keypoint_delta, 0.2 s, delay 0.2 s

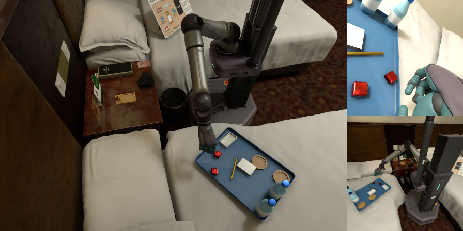R 150 916 484, -8 99 -6, 31 -3 -95, 9, tips 17 29 106, 18 64 108, 6 43 74, -10 40 66, -22 39 60. Base. Camera 1546, -1 80 59, 100 1 0

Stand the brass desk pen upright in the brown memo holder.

R549519463496500481509500498t500500500i500500500m500500500r500500500l500500499
